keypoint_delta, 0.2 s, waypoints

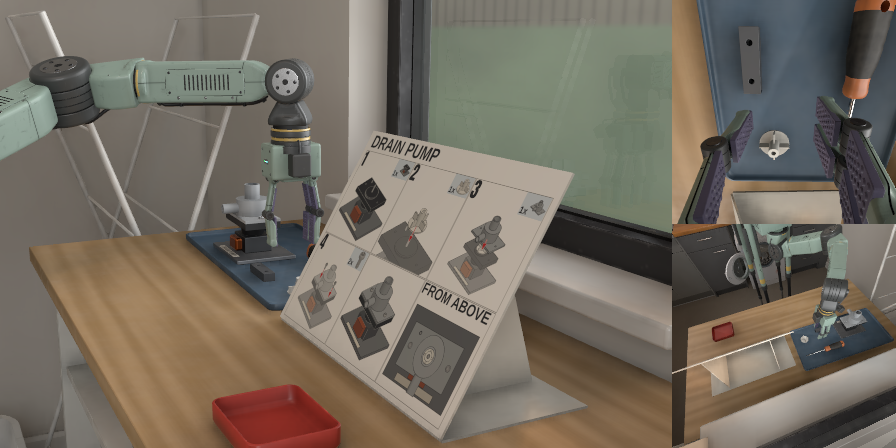R -71 319 1349, 0 100 0, 91 0 42, 55. Base. Camera 403, 0 22 98, 100 0 0

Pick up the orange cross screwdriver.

R501503503500499499500499499 B535513500
